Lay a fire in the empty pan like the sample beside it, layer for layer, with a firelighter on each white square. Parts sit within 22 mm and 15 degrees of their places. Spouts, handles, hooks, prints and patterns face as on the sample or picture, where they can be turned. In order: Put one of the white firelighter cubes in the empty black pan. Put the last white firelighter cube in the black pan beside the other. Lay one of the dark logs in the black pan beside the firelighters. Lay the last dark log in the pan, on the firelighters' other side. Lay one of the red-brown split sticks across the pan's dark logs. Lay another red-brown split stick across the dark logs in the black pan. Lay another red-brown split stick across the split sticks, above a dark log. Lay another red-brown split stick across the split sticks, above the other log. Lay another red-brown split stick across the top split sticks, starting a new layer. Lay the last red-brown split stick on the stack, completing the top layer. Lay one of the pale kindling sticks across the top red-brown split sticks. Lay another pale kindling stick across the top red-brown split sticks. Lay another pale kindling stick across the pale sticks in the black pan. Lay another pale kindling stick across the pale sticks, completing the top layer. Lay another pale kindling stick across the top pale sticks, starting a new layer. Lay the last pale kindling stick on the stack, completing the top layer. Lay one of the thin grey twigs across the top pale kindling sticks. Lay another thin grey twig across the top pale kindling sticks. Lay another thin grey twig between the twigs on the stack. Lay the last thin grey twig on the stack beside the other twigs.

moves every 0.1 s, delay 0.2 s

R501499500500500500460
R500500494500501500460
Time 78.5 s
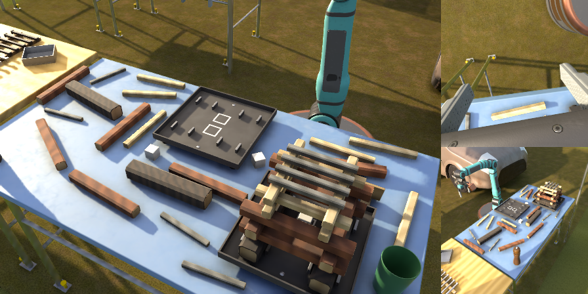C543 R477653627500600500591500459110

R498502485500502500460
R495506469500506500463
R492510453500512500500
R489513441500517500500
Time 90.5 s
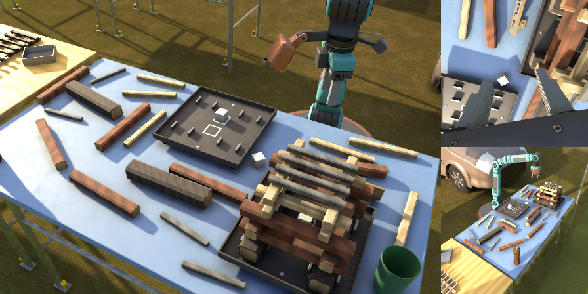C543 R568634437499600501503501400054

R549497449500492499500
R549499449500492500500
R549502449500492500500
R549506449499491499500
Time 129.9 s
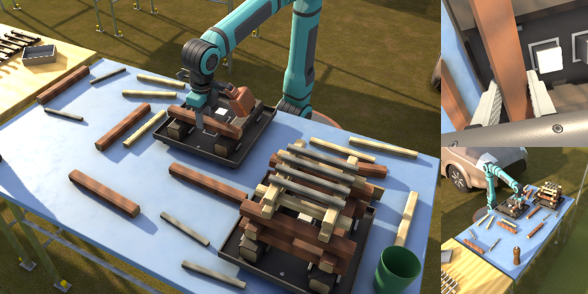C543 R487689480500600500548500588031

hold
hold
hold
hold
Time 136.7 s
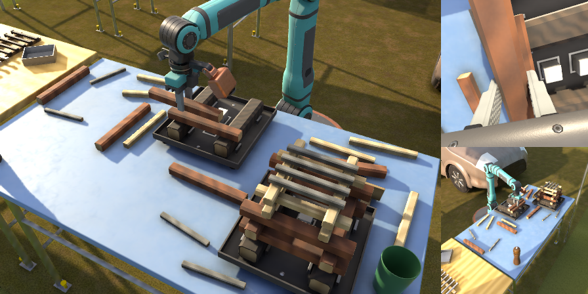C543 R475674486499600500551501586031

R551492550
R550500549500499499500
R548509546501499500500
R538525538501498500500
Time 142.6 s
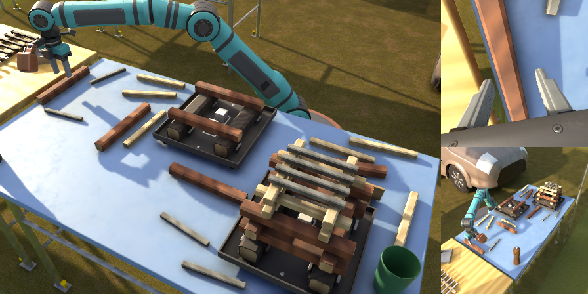C543 R347697567500600500589500454052

hold
hold
hold
R501507502
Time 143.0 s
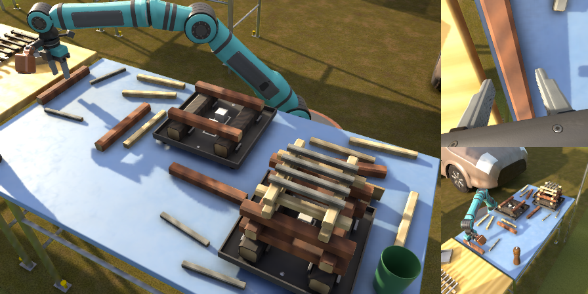C543 R346699567500600500588500453052

R501516503
R501525503
R501528502
R501523501
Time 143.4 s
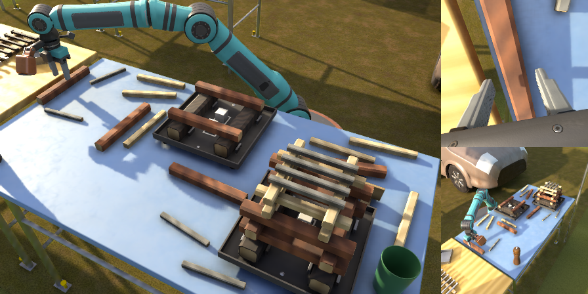C543 R346701568500600500588500453052

R501516501
R501507500
hold
hold
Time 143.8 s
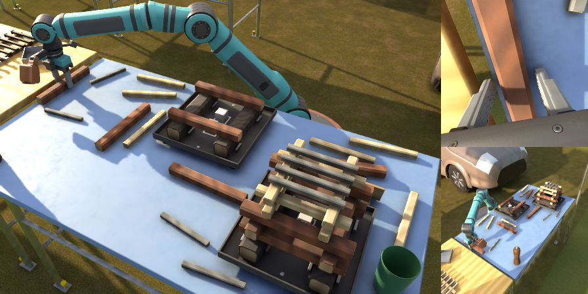C543 R346710568500600500588500453052

R501499501500499500460
R501499501500500500460
R501499501500500500460
R502498500500500500490
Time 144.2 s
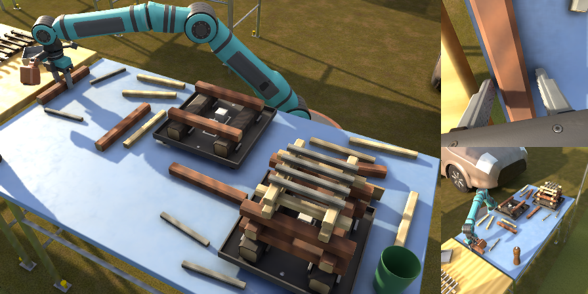C543 R346711568500600500588500453047

R502497500500500500490
R505489499500500500490
R510480496
R525472490
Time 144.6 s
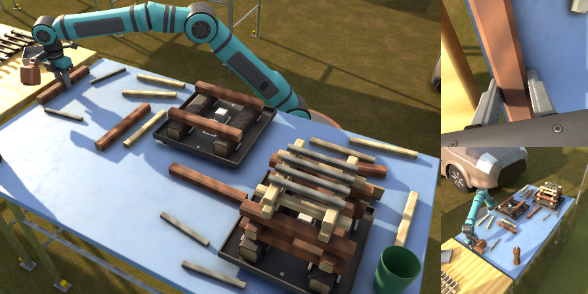C543 R346711568500600500588500453031

R542469482
R555470477
R561473474
R563478473
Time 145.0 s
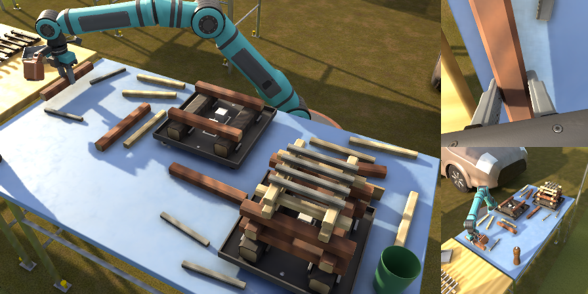C543 R355703564500600501588500453031

R564480472
R565481472
R565481472
R565482473
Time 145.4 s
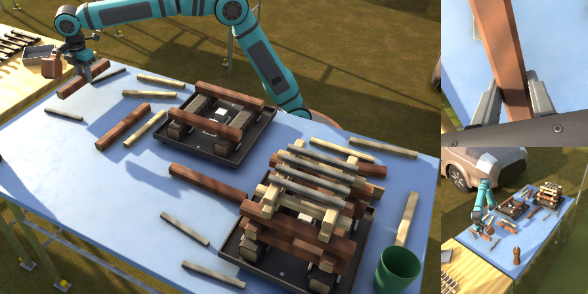C543 R376696555500600501588500453031

R565482472
R564482472
R565483472
R565483472
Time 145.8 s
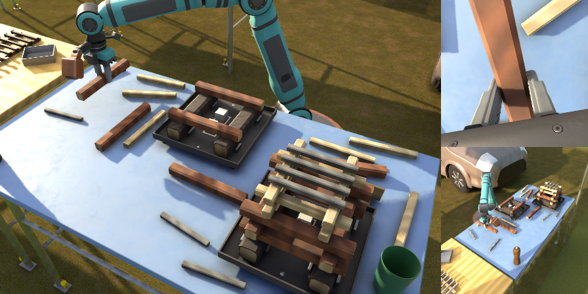C543 R397690545500600501588500453031

R565484473
R565484472
R565484472
R565484472
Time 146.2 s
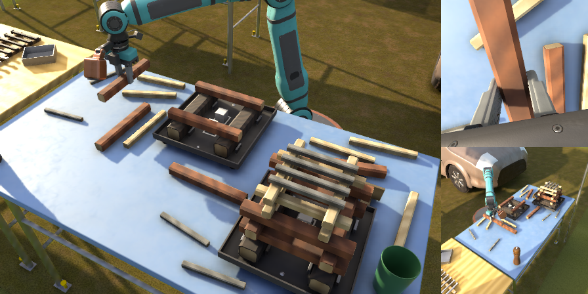C543 R419685536500600501588501453031

R565485472
R565485472
R565486472
R565486472
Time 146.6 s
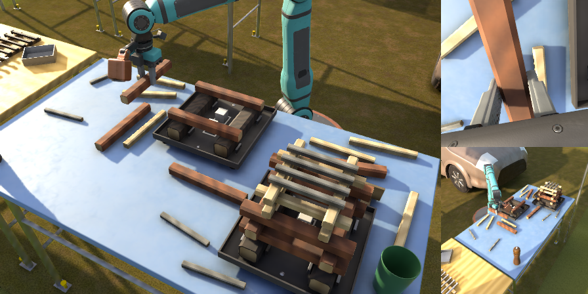C543 R441680526500600501588501453031

R565488472
R564490473499501500500
R559493474
R546499480
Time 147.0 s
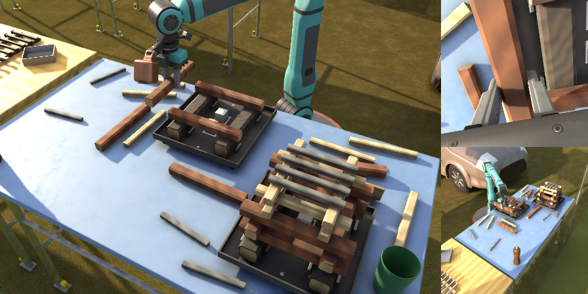C543 R463676517500600501588501453031

R531504486
R517506493
hold
hold
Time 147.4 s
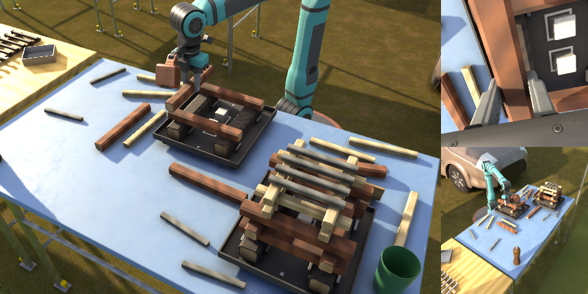C543 R478677510499600500588501452031

hold
hold
R501505501
R501512501
R501514500
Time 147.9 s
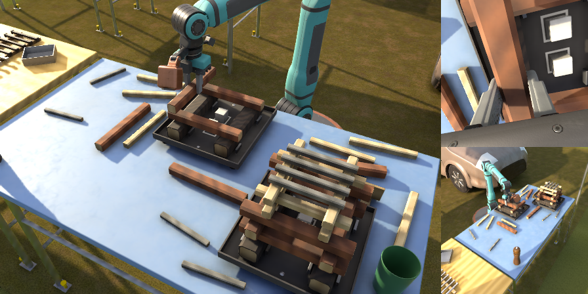C543 R479677510500600500588500452031

R500511500
R500507500
R501504501500500500515
hold
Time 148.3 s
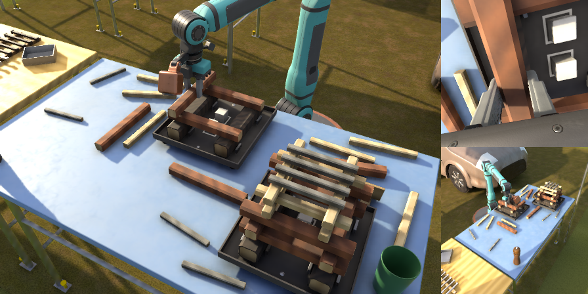C543 R478682510500600500588500452031

hold
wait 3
R501489501
R501478500
R499464500
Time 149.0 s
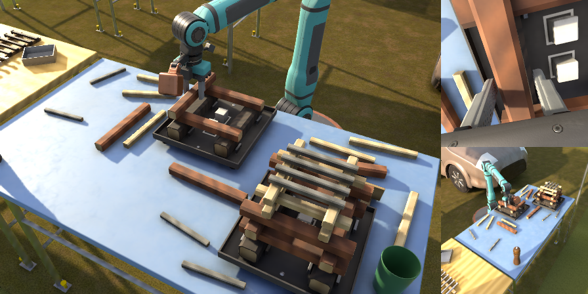C543 R478683510500600500588500452046

R494457500
R480464499
R464477497
R448496494
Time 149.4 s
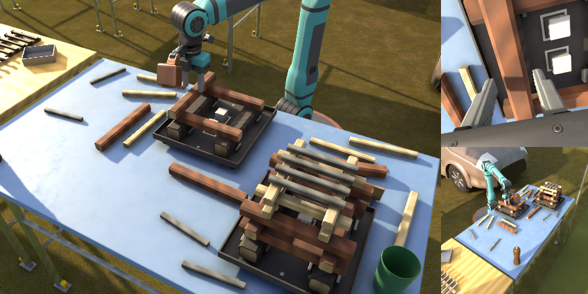C543 R478673510500600500588500452046

R439509494500501500506
R436519493
R436523494
R437526494
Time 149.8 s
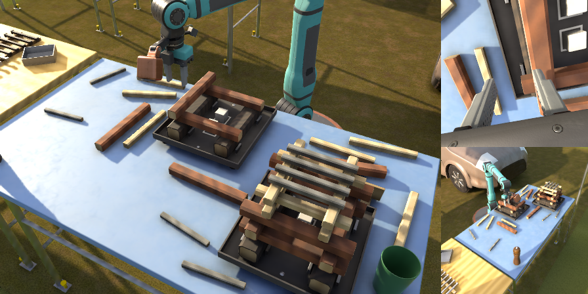C543 R463669508500600500588500452052

R438528494500501501500
R440531494
R442533494
R448537495500501501500
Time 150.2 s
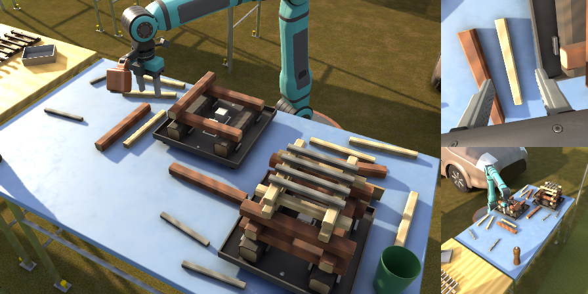C543 R441678505500600500587500451052

R456539496
R470536497
R484528498
R494516500
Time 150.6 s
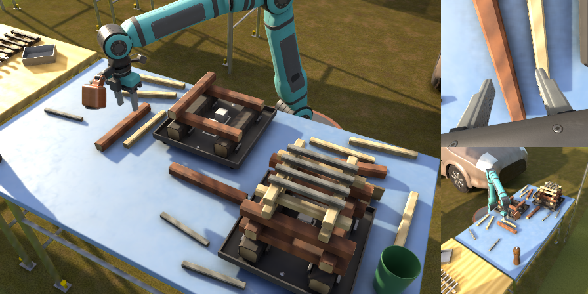C543 R422691503500600500587500450052

hold
hold
hold
hold
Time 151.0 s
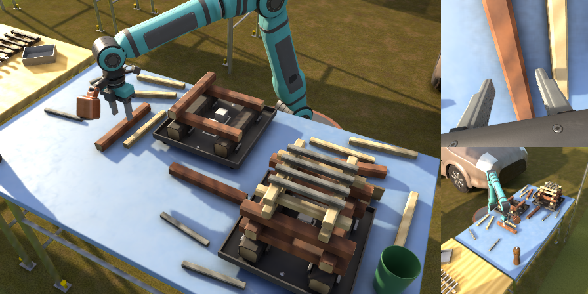C543 R417698503500600500587500450052

R501507501
R501517502
R501526502
R501528501
R502523500
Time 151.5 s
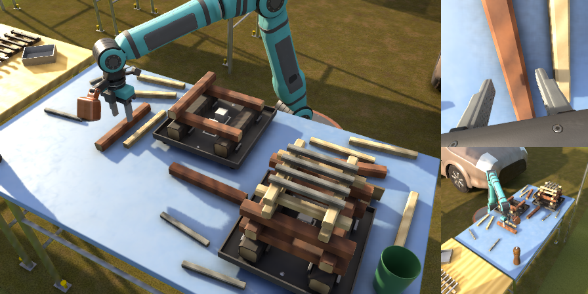C543 R417701503499600500587500450052

R502516500
R501508500
R501503501
hold
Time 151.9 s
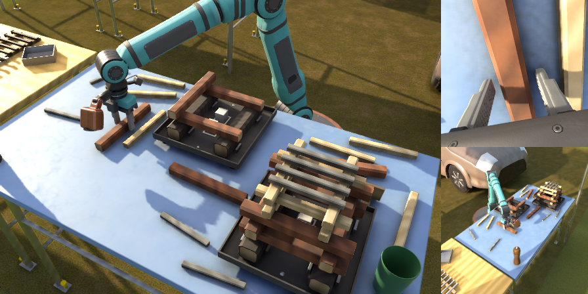C543 R417710503500600500587500450052

R501498501500500500460
R501498500500500500460
R501498500500500500460
R501499500500500500468
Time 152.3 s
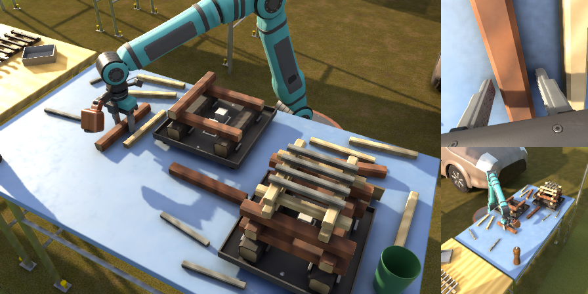C543 R417711503499600500587500450049

R501497501
R502488501
R503475500
R506457500
R511442499
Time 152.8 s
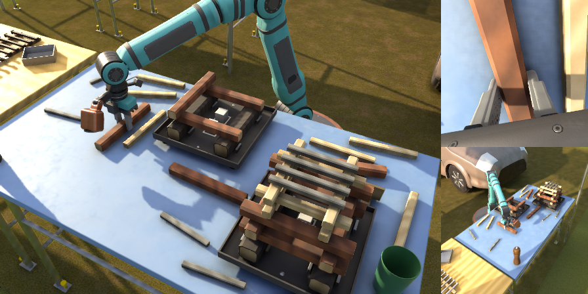C543 R417710503500600500587500450031

R520435498
R531436496
R543444494
R553451493
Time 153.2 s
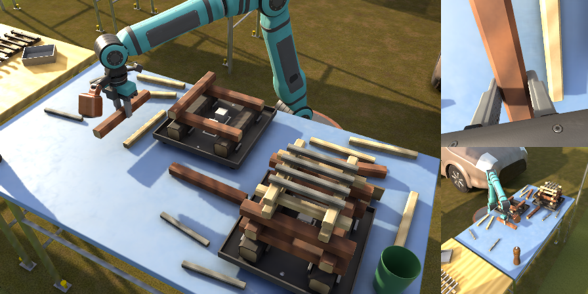C543 R420694503499600500587500450031

R561461492
R565468491500499499500
R568474491
R569479491
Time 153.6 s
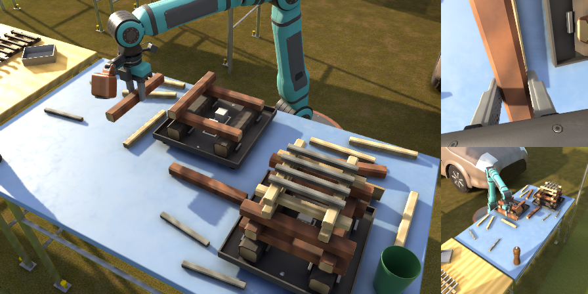C543 R436677500499600500587501450031

R571482490
R572485490500499500500
R572487490
R572489491
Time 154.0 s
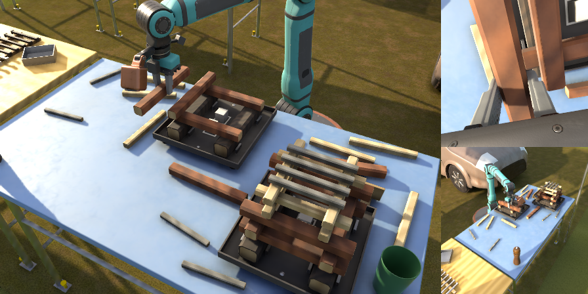C543 R459669497500600500587500451031

R572492491
R573495490
R573499490
R571505490
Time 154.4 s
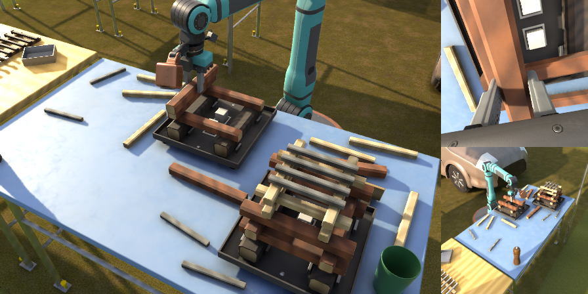C543 R483666494499600501588501452031

R564516492
R553525493499499499500
R535530495
R519527498
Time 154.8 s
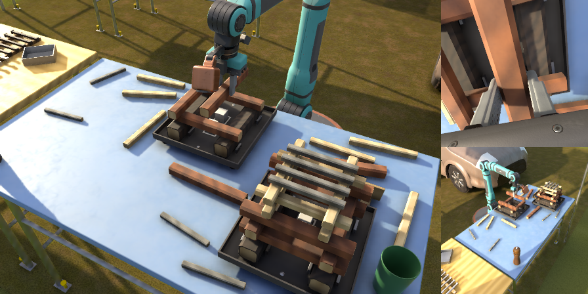C543 R507667491499600501588501452031

R507518499
R503508500500500500500
hold
R501499501
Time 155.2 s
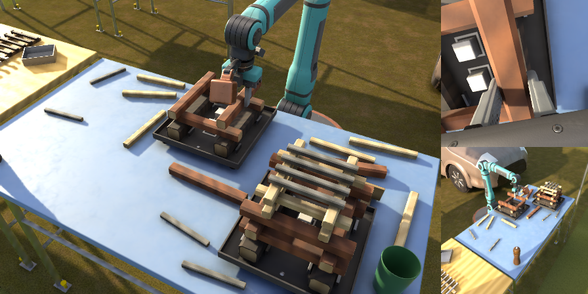C543 R516677489500600500588500453031

hold
R500499501
hold
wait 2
R500499501
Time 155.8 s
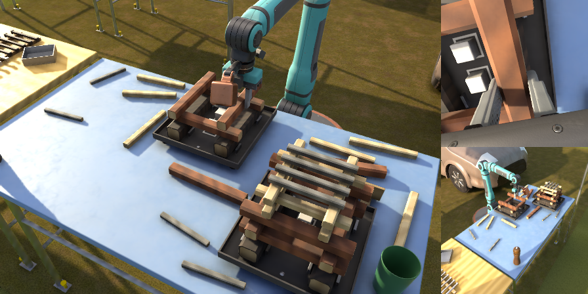C543 R516677489500600500588500453031

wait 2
R500506501
R500512501
R501514501
R501511500
R501507501
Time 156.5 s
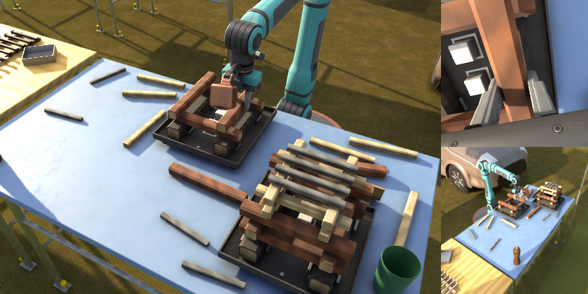C543 R516680489500600500588500453031

R500504501500500500515
R500502501
hold
hold
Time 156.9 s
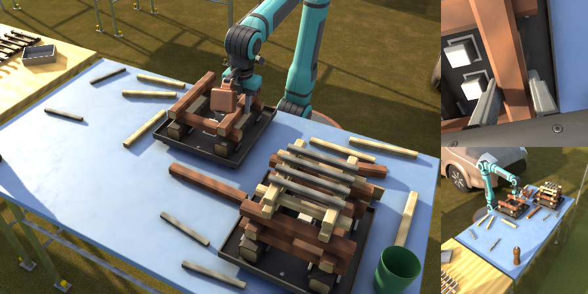C543 R516683489500600500588500453045

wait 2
R501489501
R501478500500501500500
R503461500500506500500
R505449498500511500500
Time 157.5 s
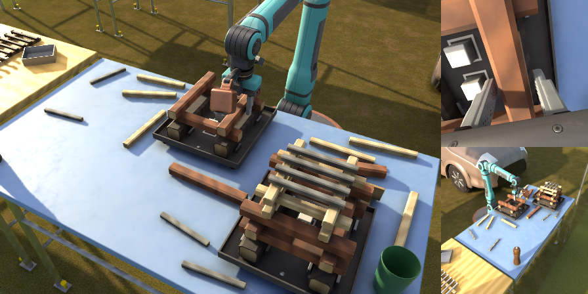C543 R516683489500600500588500453046

R513443495500516500500
R523446490500519500506
R537460484500521500500
R548476478500522500500
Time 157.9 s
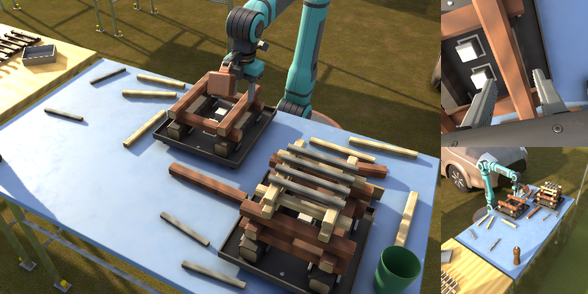C543 R518668488500600500583500444046

R555494475500523500500
R558507474500523500500
R558517474500523500500
R558522474500523499500
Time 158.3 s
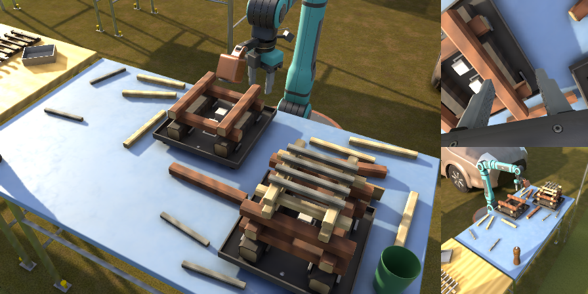C543 R532658482499600501566501425052

R556526474499523499500
R556528474499523499500
R555530474500522500500
R554531475500522500500
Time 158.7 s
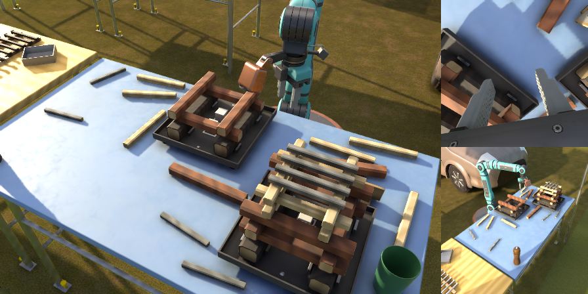C543 R551664473499600501543501410052

R553533475500523499500
R553534476499523499500
R552536476499523499500
R550537477499522499500
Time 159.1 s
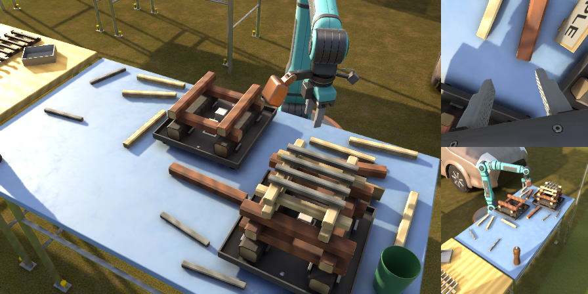C543 R570675464499600501517501402052

R544540480500522499500
R537541483500520499500
R525536489500515500500
R514528495500510500500
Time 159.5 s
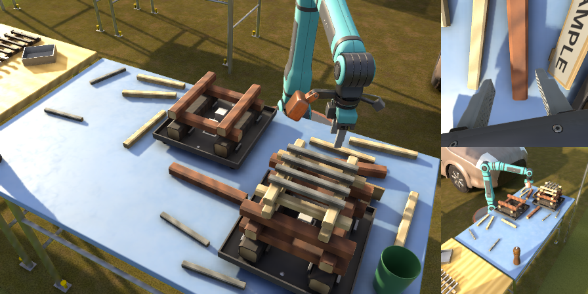C543 R587687456500600500491500400052

R506516499
hold
hold
hold
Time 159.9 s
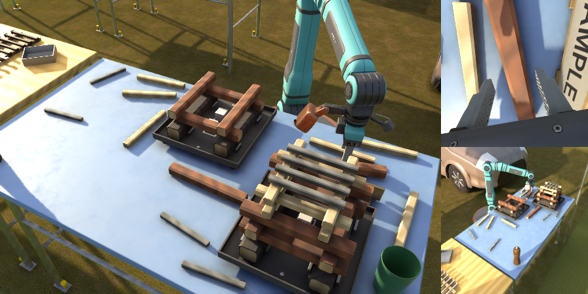C543 R593698453500600501476501403052

hold
hold
hold
R499498501
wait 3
R500508501
R500517500
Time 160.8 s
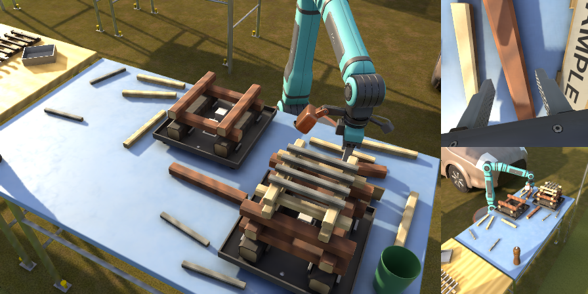C543 R593699453500600501476501403052

R501526500
R500528501
R500524502
R500516502
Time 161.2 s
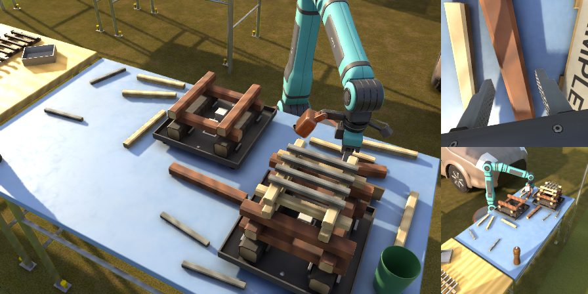C543 R593703452500600501476501403052

R500508501
hold
hold
R499499501500501500460
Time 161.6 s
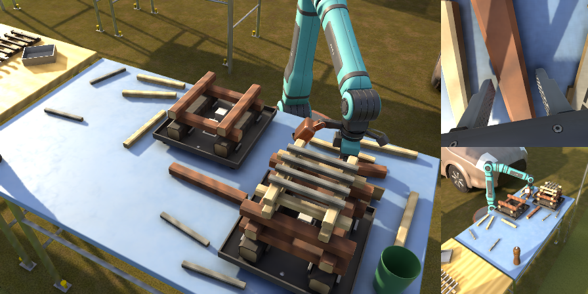C543 R594710453500600501476501403052

R499498501500500500460
R500498501500500500460
R500498501499500500468
R500497501
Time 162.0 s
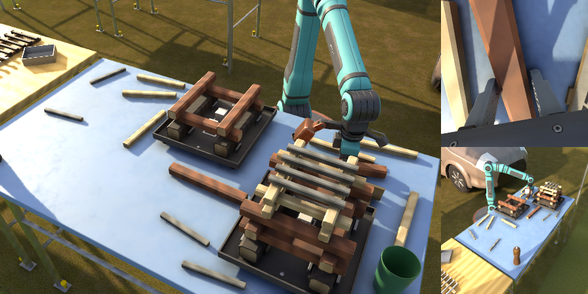C543 R593711453500600501476501403031

R499489501
R499477501
R496459502500501500500
R491446504500502500500
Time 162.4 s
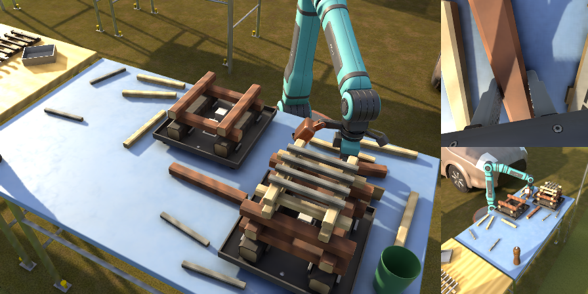C543 R593710453500600500476500403031

R482438506500503500500
R473439509500504499500
R462445512501504500500
R452453514500504500500
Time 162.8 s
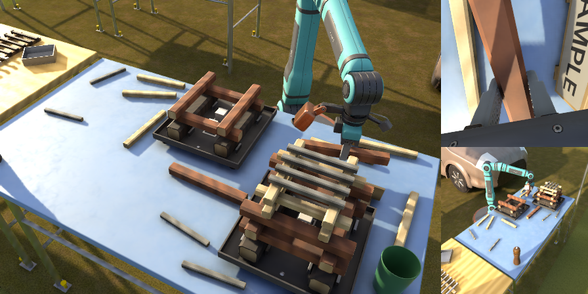C543 R591694453500600500474500404031

R445461516500504500500
R440468517500504500500
R437473518500504501500
R435478518500504501500
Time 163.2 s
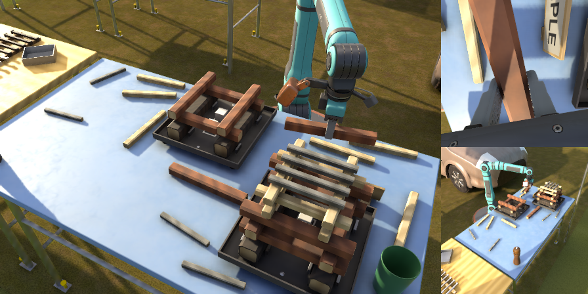C543 R576678457501600500469500405031

R434481518500504501500
R434484519500504501500
R434486519501503501500
R433487519501503501500
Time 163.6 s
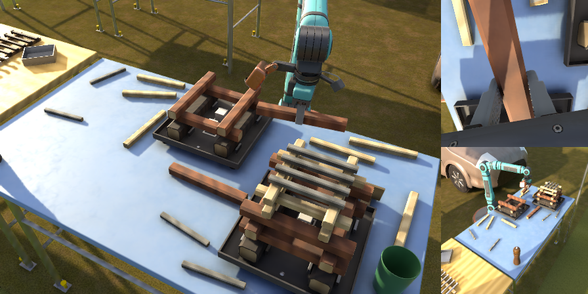C543 R555670463501600500465500406031

R433489519500504501500
R432490519500504501500
R432492519500504501500
R432494519500504501500
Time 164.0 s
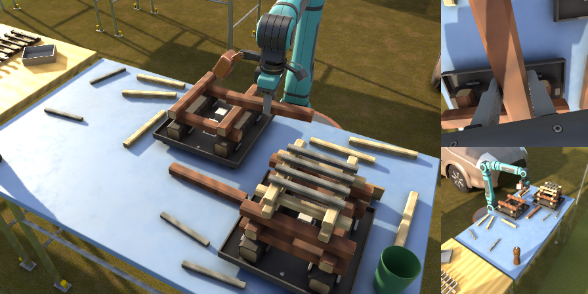C543 R532665469501600500461501408031

R432496519500504501500
R433498519500504501500
R436504518501503501500
R442510516501503501500
